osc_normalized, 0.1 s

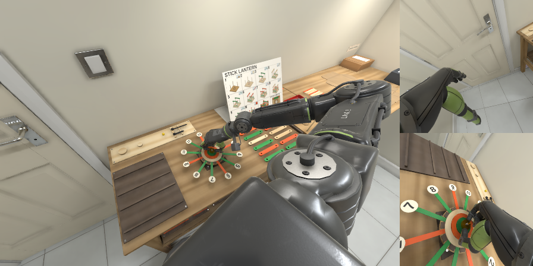R 345 -358 36, 0 0 -100, 81 59 0, 11, tips 18 29 106, 17 65 108, 6 44 65, -10 42 57, -22 41 52. L 324 493 344, 0 0 -100, -100 0 0, 96, tips 15 12 123, 21 -106 124, 4 -106 125, -13 -107 122, -28 -104 102. Base. Head -41 48. Camera 80 -51 607, 50 -44 -74, -66 -75 0

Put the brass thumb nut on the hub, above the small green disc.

[-0.004, -0.003, 0.000, 0.002, 0.003, -0.132, 0.86, 0.000, 0.000, 0.000, 0.000, 0.000, 0.000, 0.000, 0.000, 0.000, 0.000, 0.000, 0.000, 0.000, 0.000, 0.000, 0.000, 0.000, 0.000, 0.000, 0.000, 0.000, -1.00, 0.000, 0.000, 0.000, 0.000, 0.000, 0.000, 0.000, 0.000, 0.000, 0.000, 0.000, 0.000, 0.000, 0.000, 0.000, 0.000, 0.000, 0.000, 0.000, 0.000]
